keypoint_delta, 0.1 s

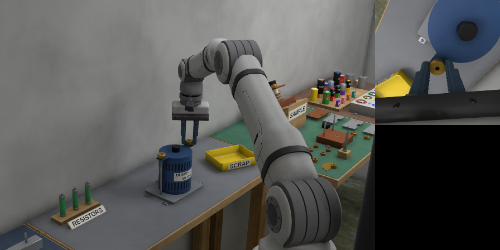R 30 654 1522, 0 100 0, -100 0 -4, 23. Camera 1603, 1 37 93, 100 -4 0

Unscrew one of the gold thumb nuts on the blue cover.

R499500499490501501509501500
